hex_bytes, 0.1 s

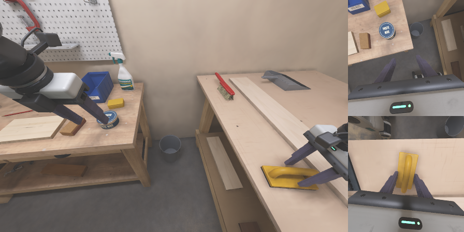R 407 400 147, 1 100 -1, 6 1 100, 56. L -260 261 254, 0 95 31, 100 0 0, 74. Base. Head 0 44. Camera 1373, 0 69 72, 100 0 0

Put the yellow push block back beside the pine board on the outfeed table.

8008008008008008009B98008008008008008006CC800800800800800
